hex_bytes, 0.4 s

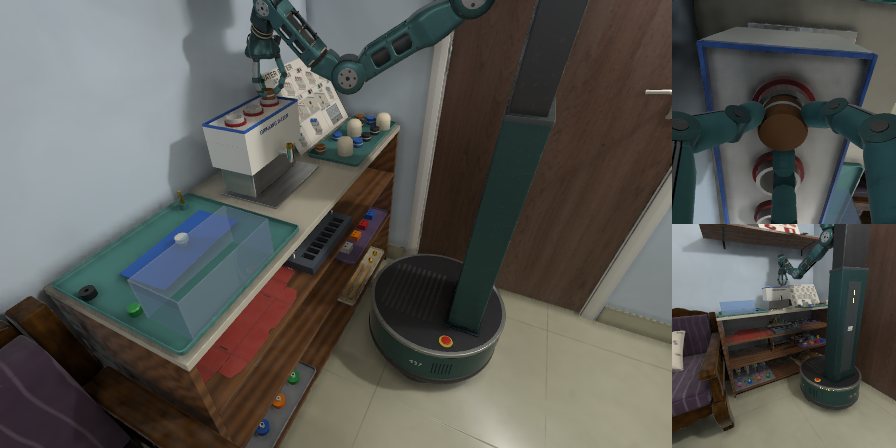R -213 319 1096, 0 100 0, 64 0 -77, 32, tips 0 -25 151, 20 12 152, -21 12 152. Base. Camera 1362, -1 61 79, 100 2 0

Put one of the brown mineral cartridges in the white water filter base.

80080286A800800800E25800800800800800800800800800800800800
